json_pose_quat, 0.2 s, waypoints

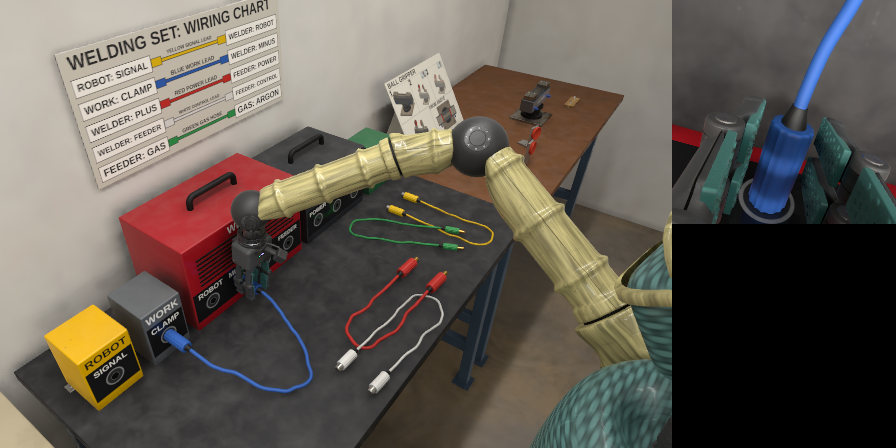R 892 -45 67, 11 1 -99, -7 100 0, 38. Base. Camera 147 524 932, 52 -61 -60, -76 -64 0
{"arm": {"position": [0.892, -0.045, 0.067], "rotation": [0.054, -0.034, 0.998, 0.003], "gripper": 0.038}, "base": [0.000, 0.000, 0.000]}

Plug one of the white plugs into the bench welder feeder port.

{"arm": {"position": [0.883, -0.046, 0.083], "rotation": [0.054, -0.039, 0.998, 0.004], "gripper": 0.047}}
